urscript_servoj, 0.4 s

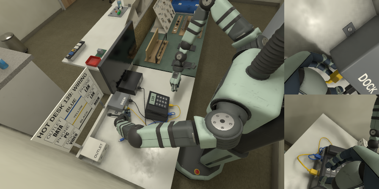R joints 124 13 13 122 -19 -13 -88, 334 -70 186, -17 -1 -99, -3 100 0, 22, tips 13 26 105, 17 57 106, 4 64 105, -8 28 56. L joints 72 34 49 56 -6 -30 79, 590 183 51, 45 -88 -15, 10 -12 99, 32, tips 7 -20 103, 22 -66 106, 3 -65 108, -8 -28 56. Torso joints 807. Base. Camera 168 452 942, 37 -40 -84, -82 -56 -10
servoj([2.1611, 0.2266, 0.2225, 2.1299, -0.3296, -0.2292, -1.5299]) # right
rq_move(185) # right
set_thumb([0.013, 0.026, 0.105]) # right
set_index([0.017, 0.057, 0.106]) # right
set_middle([0.004, 0.064, 0.105]) # right
set_ring([-0.008, 0.028, 0.056]) # right
servoj([1.2571, 0.5912, 0.8481, 0.9751, -0.1068, -0.5169, 1.3729]) # left
rq_move(153) # left
set_thumb([0.007, -0.020, 0.103]) # left
set_index([0.022, -0.066, 0.106]) # left
set_middle([0.003, -0.065, 0.108]) # left
set_ring([-0.008, -0.028, 0.056]) # left
set_torso([0.807])
set_base([0.000, 0.000, 0.0000])

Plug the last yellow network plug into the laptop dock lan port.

rq_move(184) # right
set_index([0.016, 0.057, 0.106]) # right
set_middle([0.004, 0.064, 0.106]) # right
set_ring([-0.008, 0.027, 0.056]) # right
servoj([1.2556, 0.5905, 0.8488, 0.9737, -0.1064, -0.5184, 1.3738]) # left
rq_move(172) # left
set_thumb([0.013, -0.026, 0.105]) # left
set_index([0.019, -0.065, 0.105]) # left
set_middle([0.004, -0.064, 0.106]) # left
set_ring([-0.008, -0.027, 0.056]) # left
set_base([0.000, 0.000, -0.0002])
